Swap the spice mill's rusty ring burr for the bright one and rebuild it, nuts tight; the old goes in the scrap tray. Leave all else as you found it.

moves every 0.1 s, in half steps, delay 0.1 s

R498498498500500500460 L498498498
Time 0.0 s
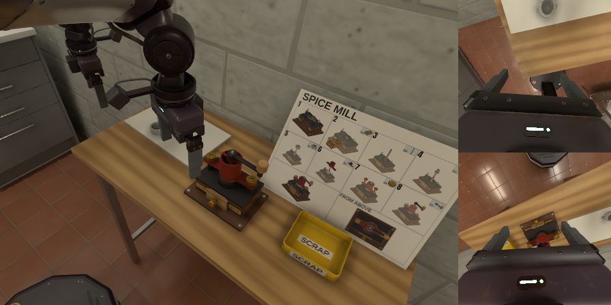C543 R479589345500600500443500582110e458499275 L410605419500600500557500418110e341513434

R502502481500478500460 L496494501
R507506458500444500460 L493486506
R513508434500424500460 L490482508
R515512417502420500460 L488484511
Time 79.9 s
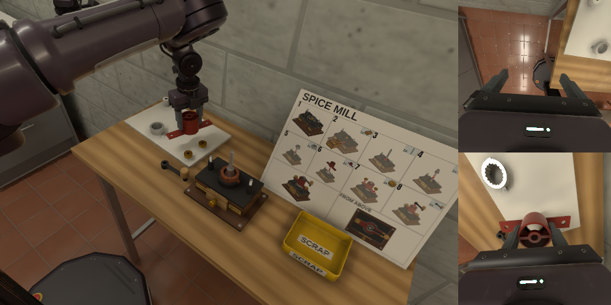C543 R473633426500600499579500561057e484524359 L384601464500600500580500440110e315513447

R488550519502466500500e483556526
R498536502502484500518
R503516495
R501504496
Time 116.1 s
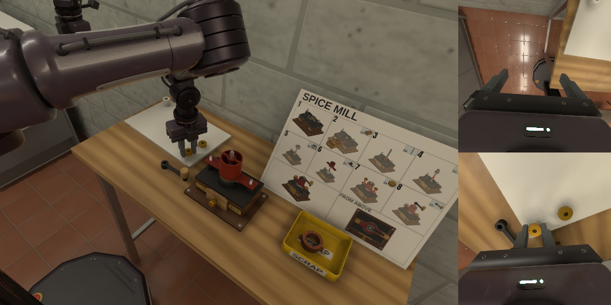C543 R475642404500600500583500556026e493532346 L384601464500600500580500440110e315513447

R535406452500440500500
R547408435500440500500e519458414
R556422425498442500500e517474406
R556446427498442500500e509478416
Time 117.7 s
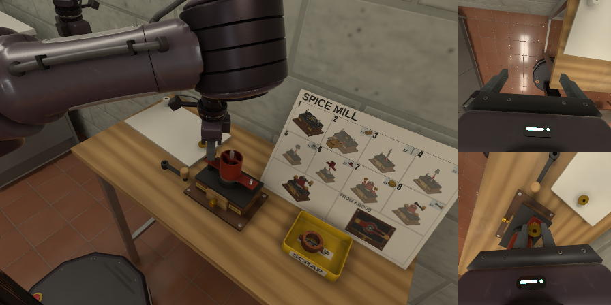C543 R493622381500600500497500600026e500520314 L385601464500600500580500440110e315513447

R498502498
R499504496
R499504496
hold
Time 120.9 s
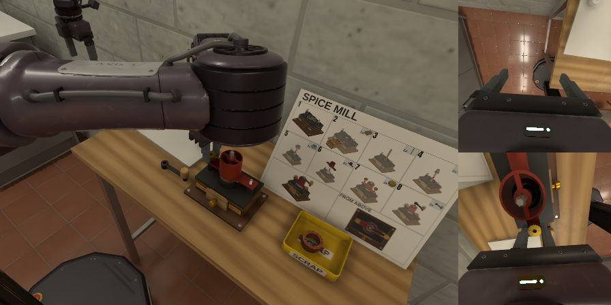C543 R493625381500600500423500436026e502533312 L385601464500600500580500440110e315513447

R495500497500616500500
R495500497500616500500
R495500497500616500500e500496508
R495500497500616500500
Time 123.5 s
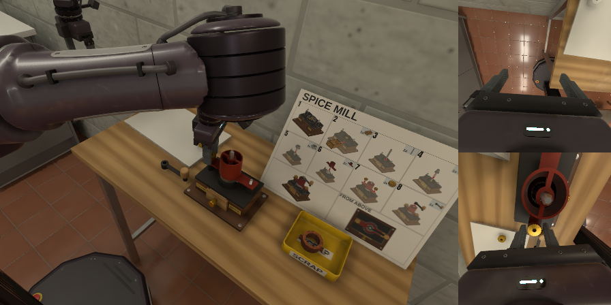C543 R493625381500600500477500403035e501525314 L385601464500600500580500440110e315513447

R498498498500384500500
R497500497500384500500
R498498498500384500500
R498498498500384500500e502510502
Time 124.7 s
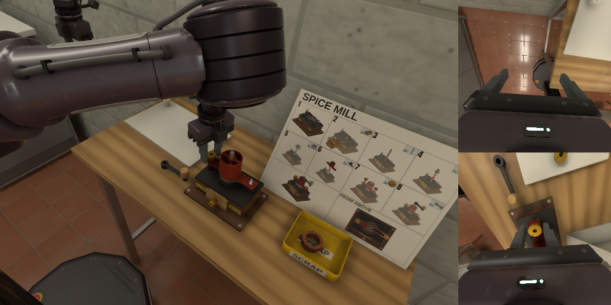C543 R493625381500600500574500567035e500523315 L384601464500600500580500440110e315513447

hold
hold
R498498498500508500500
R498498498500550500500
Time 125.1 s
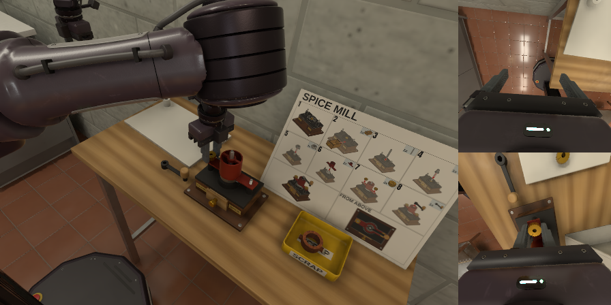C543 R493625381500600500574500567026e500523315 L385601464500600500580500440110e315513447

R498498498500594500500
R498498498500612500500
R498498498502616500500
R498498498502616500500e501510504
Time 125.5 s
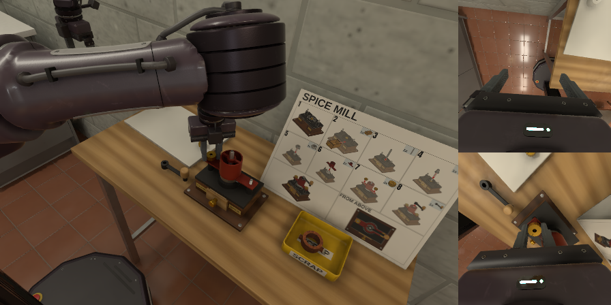C543 R493625381500600500599500514026e501526314 L385601464500600500580500440110e315513447

R498498498500616500500
R498498498500616500500
R498498498500616500500
R498498498500616500500e501508504
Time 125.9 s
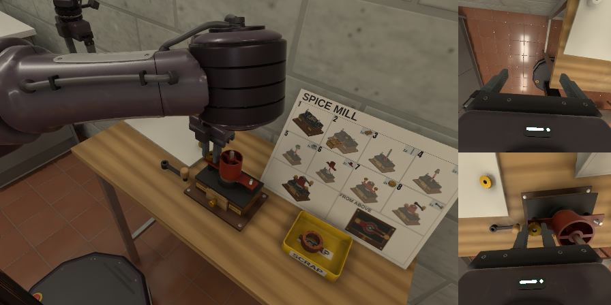C543 R493625381500600500573500432026e501529313 L385601464500600500580500440110e315513447

R498498498500618500500
R498498498500616500500
R498498498500616500500
R498498498500616500500e502504500
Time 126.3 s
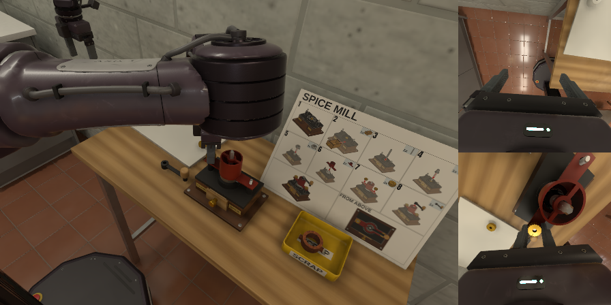C543 R493625381500600500492500400026e501531312 L385601464500600500580500440110e315514447

R497498497502616500500e499488504
R497498497500616500500
R497498497500616500500
R497498497500618500500e501502504
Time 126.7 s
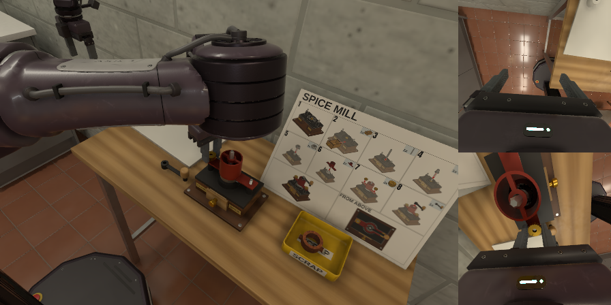C543 R493625381500600500417500444026e501531312 L385601464500600500580500440110e315514447

R497498497500618500500e500490508
R497498497500616500500
R497498497500616500500
R497498497500616500500e501508504
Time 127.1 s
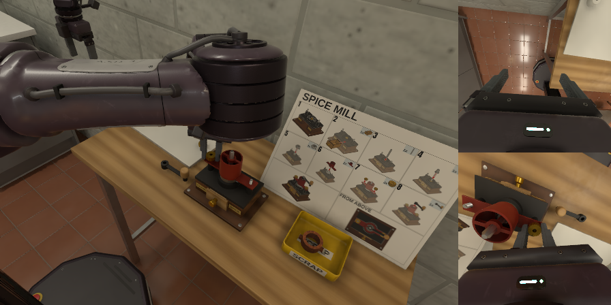C543 R493625381500600500409500541026e502533312 L385601464500600500580500440110e314513447

R497498497500608500510
R497498497500566500509
R497498497500522500500
hold
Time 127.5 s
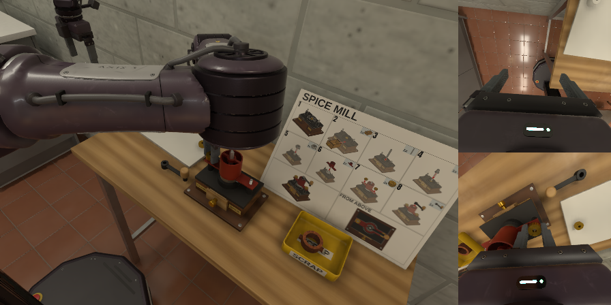C543 R493625381500600500449500586029e502534312 L385601464500600500580500440110e314513447

hold
hold
hold
hold
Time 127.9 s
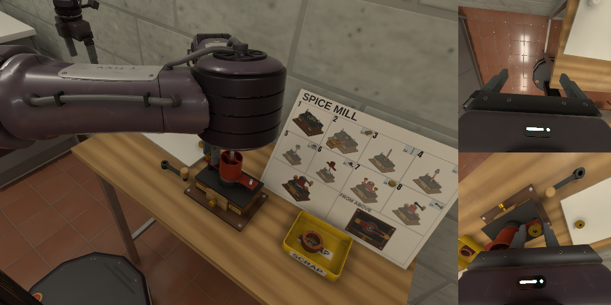C543 R493625381500600500450500587035e502534312 L384601464500600500580500440110e315513447

hold
R498498498502450500500
R498498498502400500500e499488504
R500500498500386500500
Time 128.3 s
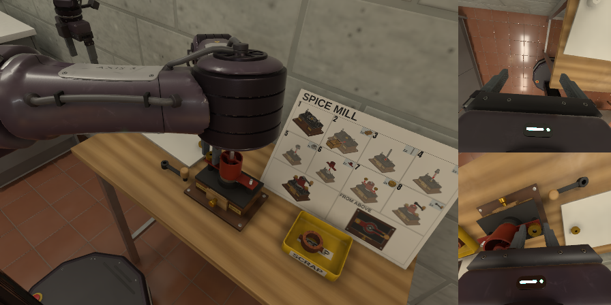C543 R493625381500600500422500562035e502533311 L384601464500600500580500440110e315514447

R500498500500384500500
R498498500500384500500e499484513
R498498498500384498500
R500498498500384498500
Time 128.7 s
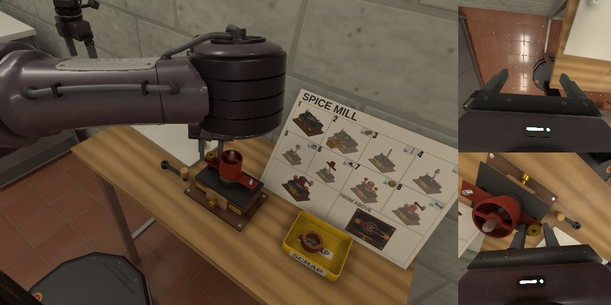C543 R493625381500600500401500489035e501531312 L385601464500600500580500440110e315514447

R499500496500384500500
R500498498500384500500e499486506
R500498498500384500500
R498498498500384500500
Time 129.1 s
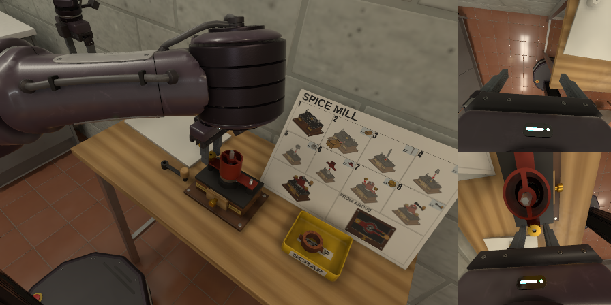C543 R493625381500600500447500415035e501528313 L385601464500600500580500440110e315513447

R498498498502384500500e497484507
R498498498502384500500
R500498498500384498500
R500500498500384498500
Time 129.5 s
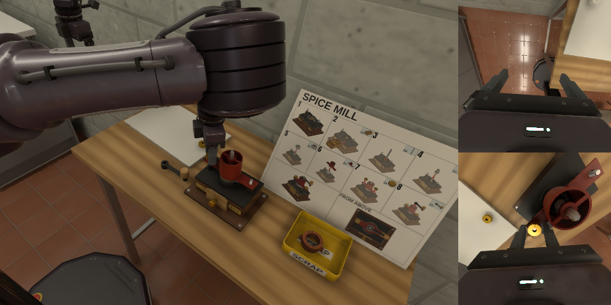C543 R493625381500600500543500410035e501524314 L384601464500600500580500440110e315513447

R498500498500384500500
R498498498500384500500
R498498498500384500500e501506504
R497498497500384500500
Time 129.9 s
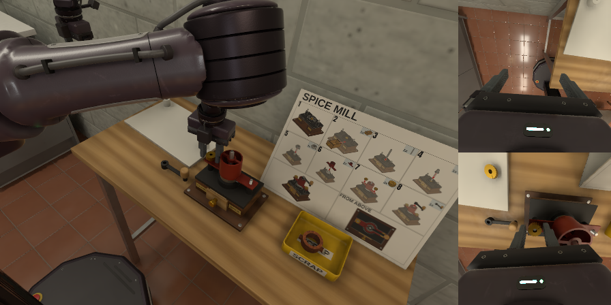C543 R493625381500600500594500467035e500523315 L385601464500600500580500440110e315513447

R500498498500384500500
R500498500500384500500e501506506
R500500498500392500483
R499500496500434500500
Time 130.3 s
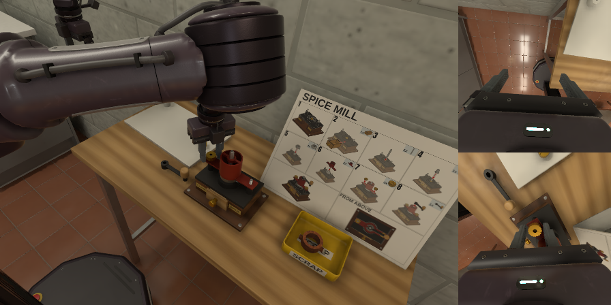C543 R493625381500600500585500552035e500524315 L384601464500600500580500440110e315513447

R498498498500478500500
R498498498
hold
hold
R498498498500508500500
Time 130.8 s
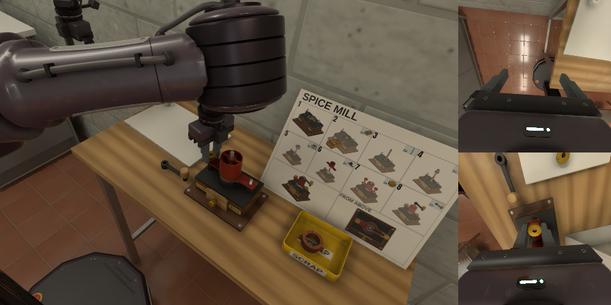C543 R493625381500600500574500568026e500524314 L385601464500600500580500440110e315513447

R498498498500550500490
R498498498500594500500
R498498498500612500500
R498498498500616500500
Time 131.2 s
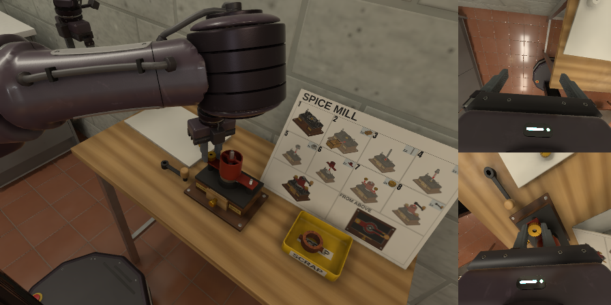C543 R493625381500600500597500525026e501527314 L385601464500600500580500440110e315513447

R498498498500616500500e502512502
R498498498500616500500
R498498498500616500500e502508500
R498498498502616500500
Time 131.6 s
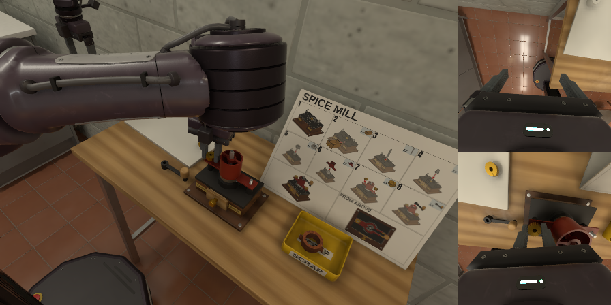C543 R493625381500600500580500440026e501530313 L385601464500600500580500440110e315513447

R498498498500616500500
R498498498500616500500e502508500
R498498498502618500500
R498498498500616500500e501502504
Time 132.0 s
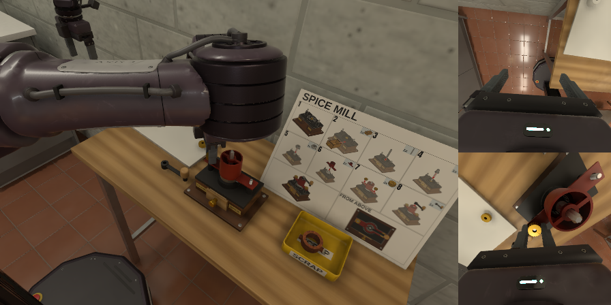C543 R493625381500600500503500400026e501532312 L385601464500600500580500440110e314514447

R498498498500616500500e501494504
R498498498502616500500
R498498498500616500500e501504504
R498498498500616500500e500498508
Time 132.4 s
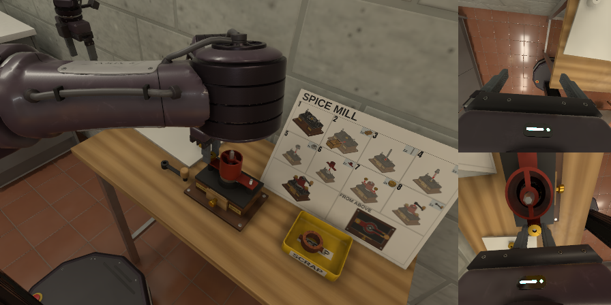C543 R493625381500600500424500435026e501532312 L385601464500600500580500440110e314514447

R497498497502616500500e499494506
R497498497502618500500
R497498497500618500500
R497498497500616500500e499494506
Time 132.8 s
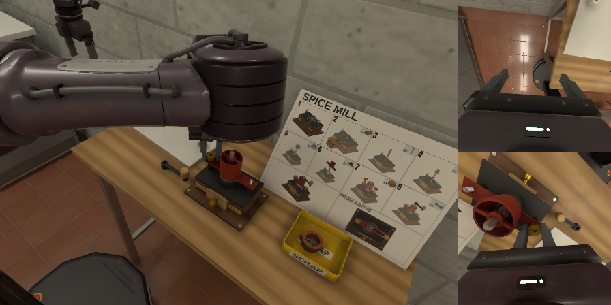C543 R493625381500600500402500519026e502533312 L385601464500600500580500440110e315513447

R497498497500616500500
R497498497500608502510e499502506
R497498497500566502509
R497498497500522500500
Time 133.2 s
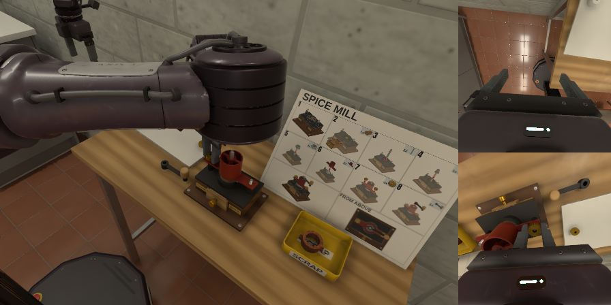C543 R493625381500600500442500581026e501532312 L385601464500600500580500440110e314514447

R498498498
hold
hold
hold
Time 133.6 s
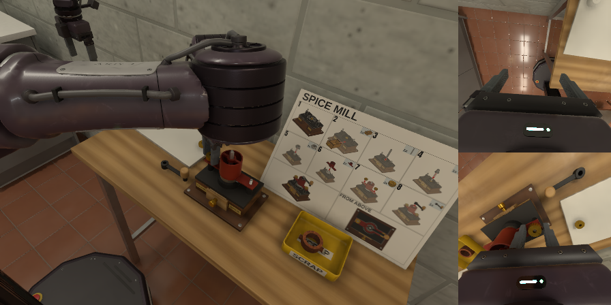C543 R493625381500600500450500587035e501532312 L384601464500600500580500440110e315514447

hold
hold
hold
hold
R500498498500450500500
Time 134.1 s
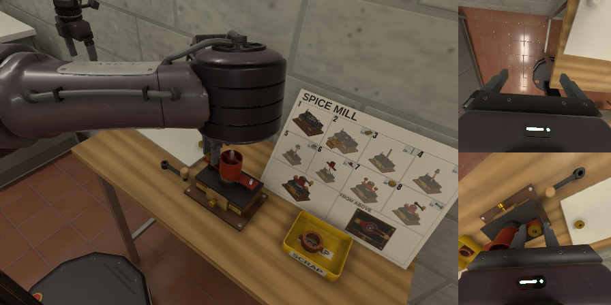C543 R493625381500600500450500587035e501532312 L384601464500600500580500440110e315514447

R500498498500402500500
R498500498500386500500e500490508
R498500498500384500500
R498498498500384500500e498482511
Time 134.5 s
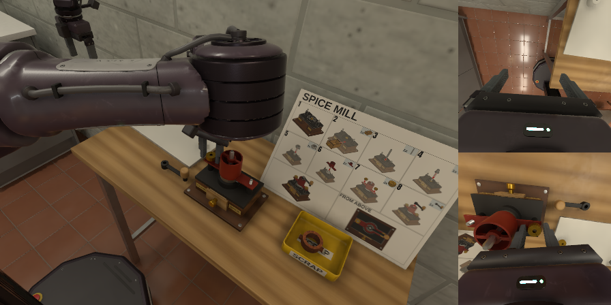C543 R493626381500600500406500533035e501531312 L385601464500600500580500440110e315513447

R498498498500384500500
R500498498500384498500
R500498498500384500500
R498498498500384500500e498484511
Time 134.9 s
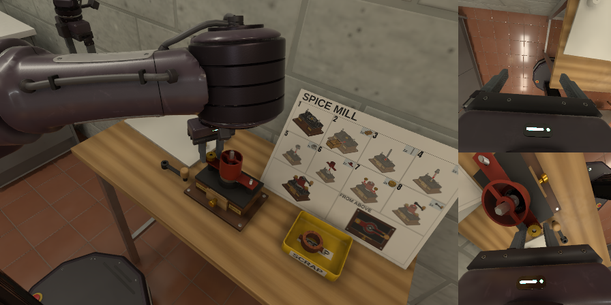C543 R493625381500600500415500447035e501528313 L384601464500600500580500440110e315514447

R498498498502384500500
R500498498502384500500
R500500498500384500500e497484513
R500498498500384498500e498494511
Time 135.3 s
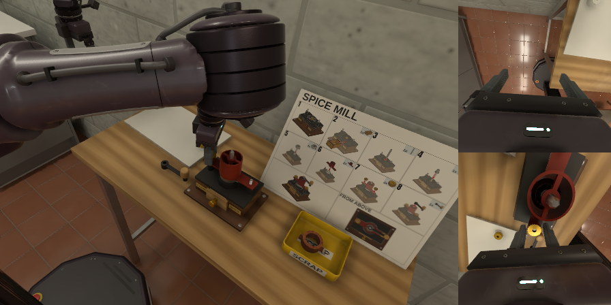C543 R493626381500600500499500400035e500524314 L384601464500600500580500440110e315513447

R498498498500384498500
R498500498500384500500
R498498498500382500500e501504504
R500498498500384500500
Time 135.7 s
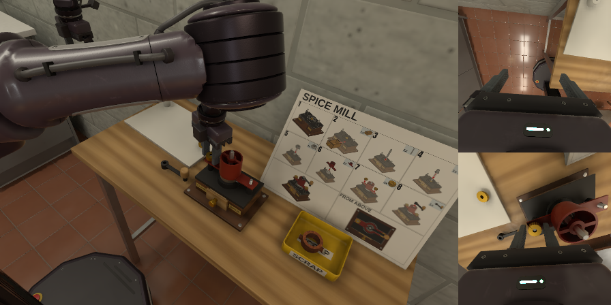C543 R493625381500600500570500429035e500524315 L384601464500600500580500440110e315514447

R499500496500384500500
R500498498500384500500e501504504
R498498498500384500500
R498500498500384500500
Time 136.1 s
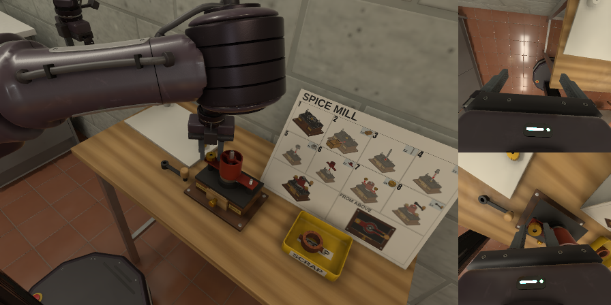C543 R493625381500600500599500511035e500524314 L384601464500600500580500440110e315513447

R498498498500392500483e501502504
R498498498500434500500
R500500498500478500500
hold
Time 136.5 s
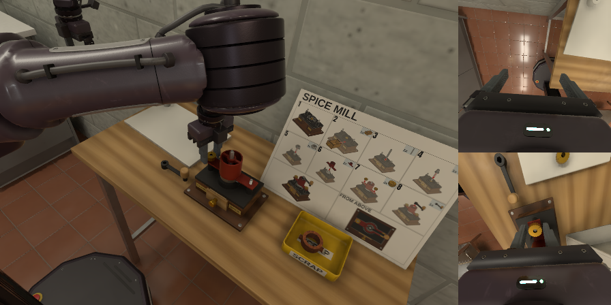C543 R493625381500600500574500567028e501525314 L384601464500600500580500440110e315513447

hold
hold
R499498496500508500500
R499498496500550500490
R499498496500594500500
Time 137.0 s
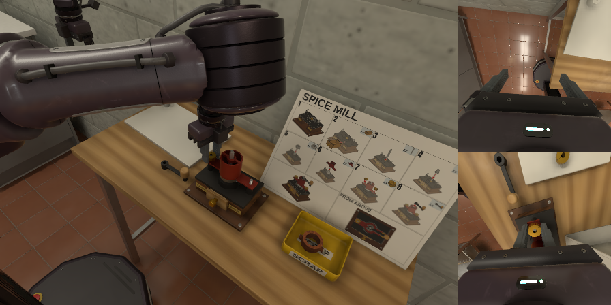C543 R493625381500600500579500562026e501525314 L384601464500600500580500440110e315513447

R497498497500612500500
R497498497500616500500
R497498497500618500500e501510504
R497498497500616500500
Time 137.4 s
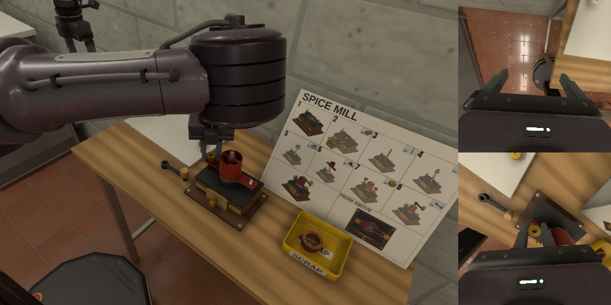C543 R493626382500600500600500492026e501528313 L385601464500600500580500440110e314513447

R497498497500616500500
R497498497500616500500e502508500
R497498497500616500500
R497498497500616500500
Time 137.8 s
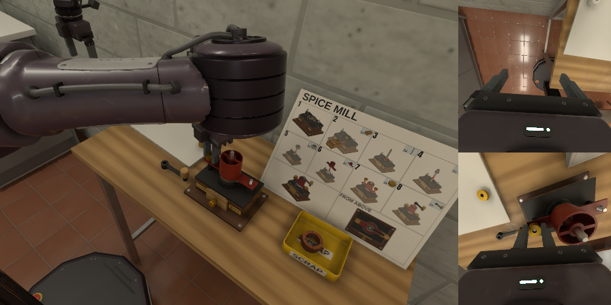C543 R494626381500600500556500417026e501531312 L385601464500600500580500440110e314514447

R495498497500618500500
R495498497500616500500e500496508
R496498499500616500500e500488510
R496498499500616500500
